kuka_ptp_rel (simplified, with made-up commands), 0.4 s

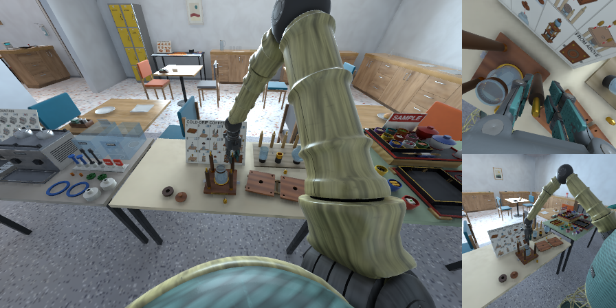R joints 133 17 -1 103 -22 -30 14, 730 -357 149, 0 0 -100, -13 -99 0, 34. Torso joints 634. Base. Head -27 41. Camera 126 -39 771, 67 -34 -66, -45 -89 0

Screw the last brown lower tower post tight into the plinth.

PTP_REL {A1 -0.53, A2 8.86, A3 8.00, A4 -0.04, A5 -18.47, A6 -5.44, A7 -33.78}
SET_torso({t1 -1.1})
